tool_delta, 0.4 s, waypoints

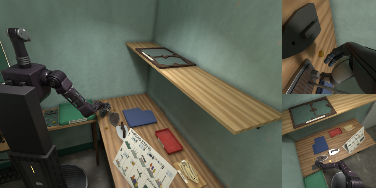R -243 983 1279, 67 74 11, -12 -4 99, 22, tips 13 22 104, 20 56 105, 5 56 105, -8 34 56, -18 33 50. Base. Camera 1048, 4 51 86, 100 -8 0

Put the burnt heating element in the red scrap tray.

R499498548496496490501t500500500i500500500m500500500r500501499l501500500 B500500500
